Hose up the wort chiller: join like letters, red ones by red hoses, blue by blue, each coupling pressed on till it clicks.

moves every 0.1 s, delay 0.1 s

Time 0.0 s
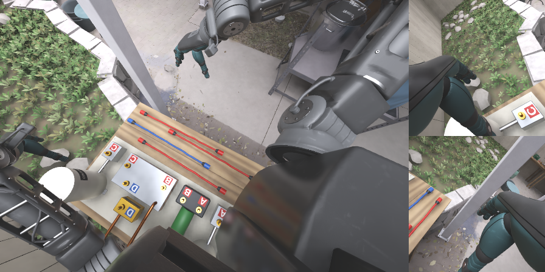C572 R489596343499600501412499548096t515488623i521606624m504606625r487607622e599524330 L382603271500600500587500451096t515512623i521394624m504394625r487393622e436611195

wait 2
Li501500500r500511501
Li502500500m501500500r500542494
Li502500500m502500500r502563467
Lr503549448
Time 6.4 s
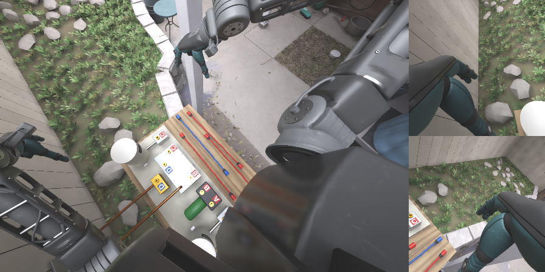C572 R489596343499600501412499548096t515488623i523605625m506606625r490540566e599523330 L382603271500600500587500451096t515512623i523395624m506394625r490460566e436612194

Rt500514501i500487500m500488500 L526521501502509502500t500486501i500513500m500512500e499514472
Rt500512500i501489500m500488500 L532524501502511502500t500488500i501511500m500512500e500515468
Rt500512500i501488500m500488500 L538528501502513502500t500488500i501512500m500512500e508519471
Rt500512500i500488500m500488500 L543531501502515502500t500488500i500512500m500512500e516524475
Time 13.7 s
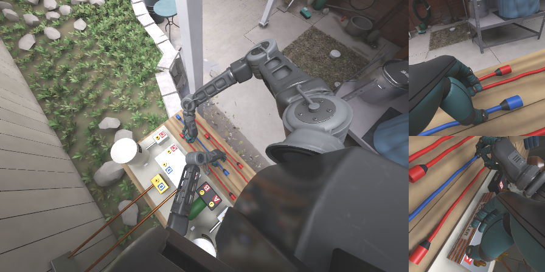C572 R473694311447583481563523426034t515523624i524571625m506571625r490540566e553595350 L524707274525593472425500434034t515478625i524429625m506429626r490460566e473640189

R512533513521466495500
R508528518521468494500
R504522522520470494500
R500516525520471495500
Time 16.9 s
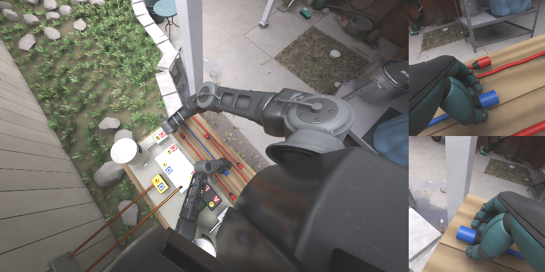C572 R456721354476593529576500565033t515523624i524571625m506570624r490540566e508611322 L533721264524593472422501438032t515478625i524429625m506433623r490460566e479643185

L497505497m500495503
Rm501502502 Lm500494503
Rt500505500i500496500m500498501 Lt500494500i500504500m500500503
Rm500497501 Lm500501502
R500502499499500501500t500505500i500496500 L498505497t500494500i500504500m499502502
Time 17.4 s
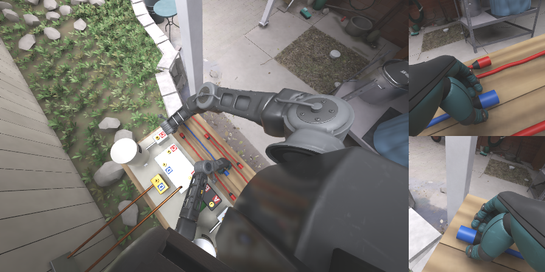C572 R456721354476593529576499565031t515524624i524570625m506570624r490540566e508611321 L533721264524593472422501438031t515477625i524430625m507432623r490460566e479643185

Rt500505500i500496500m500497501 Lt500495500i500504501m499502502
Rt500504500i500496500m500497501 Lt500495500m499502502
Rt500499500i500499500m500497501 Lt500500499i500500499m500502502
Ri500501500m500496501 Lt500501499i500500499m500503501
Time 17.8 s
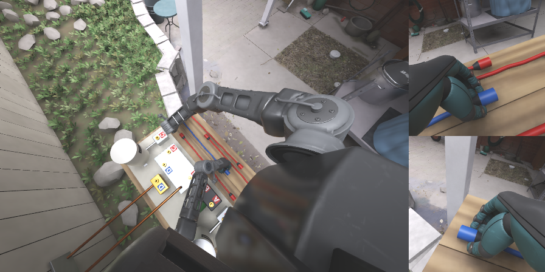C572 R456721354476593529576500565022t515529625i524566625m506567625r490540566e508611322 L534721265524593472422501438021t515471625i524434626m507435624r490460566e479643185

hold
Rm500496501 Li500499500m499504501
R498503496m500495500
Lt500501500
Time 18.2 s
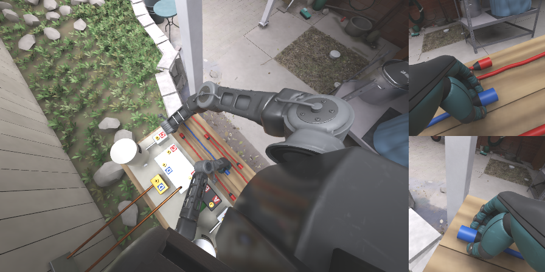C572 R456720354476593529576500565023t515527625i524567625m507563625r490540566e508611322 L534721265524593472422502438022t515472624i524433625m507437625r490460566e479643185

Rt501507498i500497499m499498499r500500499 Lm499504500
Rt502520494i499491498m499493497r500500497
Rt503531488i498486496m499487494
Rt504533486i498484494m499483492r500500497 Lm500504500
